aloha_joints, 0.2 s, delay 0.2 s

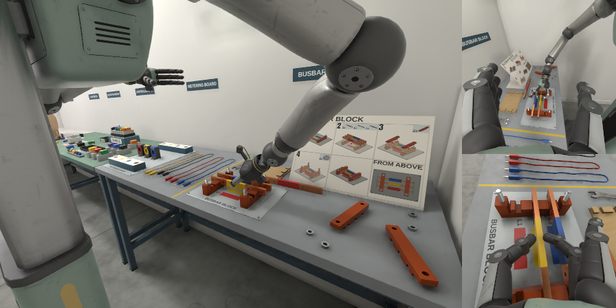R joints 40 51 -89 94 -17 10 114, 434 -80 55, 15 78 -60, 98 -7 17, 10, tips 0 -14 143, 23 85 142, 0 14 145, -23 80 144. L joints -11 51 25 127 -68 40 131, 389 192 448, 14 -98 -15, -98 -12 -14, 126, tips 0 76 145, 23 -74 147, 0 -74 147, -23 -74 147. Torso joints 893. Base. Camera -149 -531 387, 75 60 -29, 61 -79 -7
[-0.187, 0.896, 0.439, 2.213, -1.184, 0.694, 2.289, 1.00, 0.000, 0.076, 0.145, 0.023, -0.074, 0.147, 0.000, -0.074, 0.147, -0.023, -0.074, 0.147, 0.695, 0.883, -1.547, 1.641, -0.299, 0.181, 1.982, 0.08, 0.000, -0.014, 0.143, 0.023, 0.085, 0.142, 0.000, 0.014, 0.145, -0.023, 0.080, 0.144, 0.893, 0.000, 0.000, 0.000]

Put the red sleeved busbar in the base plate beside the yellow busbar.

[-0.186, 0.897, 0.437, 2.211, -1.184, 0.694, 2.289, 1.00, 0.000, 0.076, 0.145, 0.023, -0.074, 0.147, 0.000, -0.074, 0.147, -0.023, -0.074, 0.147, 0.727, 0.946, -1.512, 1.761, -0.350, 0.137, 2.029, 0.11, 0.000, -0.017, 0.144, 0.023, 0.094, 0.137, 0.000, 0.015, 0.146, -0.023, 0.094, 0.136, 0.893, 0.000, 0.000, 0.000]
